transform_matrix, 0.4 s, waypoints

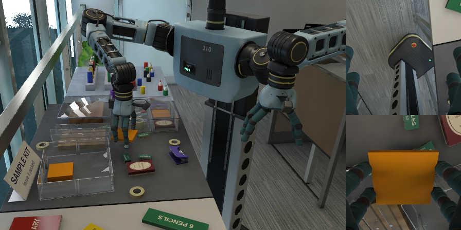R 359 -113 891, 0 0 -100, 80 60 0, 71, tips 19 -43 131, 19 44 131, -19 44 131, -19 -44 131. L 273 390 1063, 1 0 -100, 67 -74 0, 112, tips 19 66 131, 19 -66 131, -19 -66 131, -19 66 131. Base. Camera 964 740 1451, -64 -65 -42, -73 69 4
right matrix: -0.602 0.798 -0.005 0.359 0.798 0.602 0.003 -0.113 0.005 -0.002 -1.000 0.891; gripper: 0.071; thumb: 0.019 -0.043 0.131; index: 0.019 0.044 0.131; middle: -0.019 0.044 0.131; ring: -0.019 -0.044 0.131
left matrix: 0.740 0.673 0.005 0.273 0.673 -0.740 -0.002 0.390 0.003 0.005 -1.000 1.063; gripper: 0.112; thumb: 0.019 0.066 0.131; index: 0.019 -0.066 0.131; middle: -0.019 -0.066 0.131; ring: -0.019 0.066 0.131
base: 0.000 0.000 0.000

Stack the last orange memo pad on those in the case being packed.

right matrix: -0.817 0.576 0.001 0.535 0.576 0.817 0.001 -0.137 -0.001 0.001 -1.000 0.891; gripper: 0.056; thumb: 0.019 -0.035 0.131; index: 0.019 0.029 0.131; middle: -0.019 0.030 0.131; ring: -0.019 -0.030 0.131
left matrix: 0.740 0.673 0.005 0.272 0.673 -0.740 -0.002 0.390 0.002 0.005 -1.000 1.063
